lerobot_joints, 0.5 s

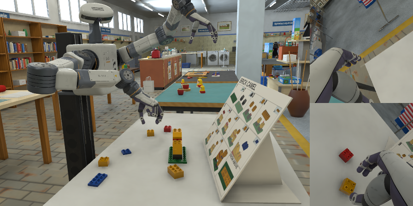R joints 58 82 -72 138 50 -57 48, 419 -263 67, 1 -1 -100, 96 29 0, 45, tips 15 17 124, 24 77 126, 6 77 125, -10 40 66, -21 39 60. L joints 112 8 -73 66 70 -97 54, 629 -11 409, 0 0 -100, -100 0 0, 96, tips 15 12 123, 21 -106 124, 4 -106 125, -13 -107 122, -28 -104 102. Torso joints 586. Base. Camera 715 -1287 383, -25 94 -22, 97 25 -4
{"right_j1.pos": 58.4, "right_j2.pos": 82.2, "right_j3.pos": -71.7, "right_j4.pos": 138.3, "right_j5.pos": 50.1, "right_j6.pos": -57.5, "right_j7.pos": 48.4, "right_grip.pos": 47, "right_thumb_x.pos": 15.4, "right_thumb_y.pos": 16.7, "right_thumb_z.pos": 124.4, "right_index_x.pos": 24.0, "right_index_y.pos": 76.6, "right_index_z.pos": 125.6, "right_middle_x.pos": 6.0, "right_middle_y.pos": 76.6, "right_middle_z.pos": 125.0, "right_ring_x.pos": -9.7, "right_ring_y.pos": 40.2, "right_ring_z.pos": 66.1, "right_little_x.pos": -21.0, "right_little_y.pos": 38.7, "right_little_z.pos": 59.9, "left_j1.pos": 111.8, "left_j2.pos": 7.8, "left_j3.pos": -73.0, "left_j4.pos": 65.5, "left_j5.pos": 70.0, "left_j6.pos": -96.8, "left_j7.pos": 54.3, "left_grip.pos": 100, "left_thumb_x.pos": 15.1, "left_thumb_y.pos": 12.0, "left_thumb_z.pos": 123.1, "left_index_x.pos": 21.1, "left_index_y.pos": -105.7, "left_index_z.pos": 124.2, "left_middle_x.pos": 4.0, "left_middle_y.pos": -106.2, "left_middle_z.pos": 125.3, "left_ring_x.pos": -12.5, "left_ring_y.pos": -106.9, "left_ring_z.pos": 121.5, "left_little_x.pos": -28.1, "left_little_y.pos": -104.4, "left_little_z.pos": 102.2, "t1.pos": 585.9, "forward.pos": 0.0, "left.pos": 0.0, "turn_left.pos": 0.0}

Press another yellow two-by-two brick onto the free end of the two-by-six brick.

{"right_j1.pos": 54.9, "right_j2.pos": 81.4, "right_j3.pos": -73.7, "right_j4.pos": 136.7, "right_j5.pos": 45.2, "right_j6.pos": -54.2, "right_j7.pos": 50.0, "right_grip.pos": 44, "right_thumb_x.pos": 15.4, "right_thumb_y.pos": 19.2, "right_thumb_z.pos": 124.4, "right_index_x.pos": 24.0, "right_index_y.pos": 73.6, "right_index_z.pos": 125.6, "right_middle_x.pos": 6.0, "right_middle_y.pos": 74.2, "right_middle_z.pos": 125.0, "right_ring_x.pos": -9.7, "right_ring_y.pos": 40.3, "right_ring_z.pos": 66.1, "right_little_x.pos": -20.8, "right_little_y.pos": 38.7, "right_little_z.pos": 59.9, "left_j1.pos": 111.8, "left_j2.pos": 7.8, "left_j3.pos": -73.0, "left_j4.pos": 65.5, "left_j5.pos": 70.0, "left_j6.pos": -96.8, "left_j7.pos": 54.3, "left_grip.pos": 100, "left_thumb_x.pos": 15.1, "left_thumb_y.pos": 12.0, "left_thumb_z.pos": 123.1, "left_index_x.pos": 21.1, "left_index_y.pos": -105.7, "left_index_z.pos": 124.2, "left_middle_x.pos": 4.0, "left_middle_y.pos": -106.2, "left_middle_z.pos": 125.3, "left_ring_x.pos": -12.5, "left_ring_y.pos": -106.9, "left_ring_z.pos": 121.5, "left_little_x.pos": -28.1, "left_little_y.pos": -104.4, "left_little_z.pos": 102.2, "t1.pos": 585.9, "forward.pos": 0.0, "left.pos": 0.0, "turn_left.pos": 0.0}
